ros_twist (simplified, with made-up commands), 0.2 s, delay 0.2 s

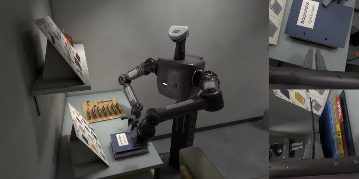R 448 -88 78, 83 54 -13, -7 -14 -99, 3. L 532 82 121, -15 -50 -85, -96 29 0, 7. Base. Camera 1114 687 834, -63 -67 -40, -73 68 0

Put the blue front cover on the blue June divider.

right_twist: {linear: {x: 0.001, y: -0.002, z: 0.000}, angular: {x: 0.00, y: 0.00, z: 0.00}}
right_gripper: {position: 0.000}
left_twist: {linear: {x: 0.000, y: 0.000, z: 0.000}, angular: {x: 0.00, y: 0.00, z: 0.00}}
left_gripper: {position: 0.009}
cmd_vel: {linear: {x: 0.000, y: 0.000}, angular: {z: 0.00}}
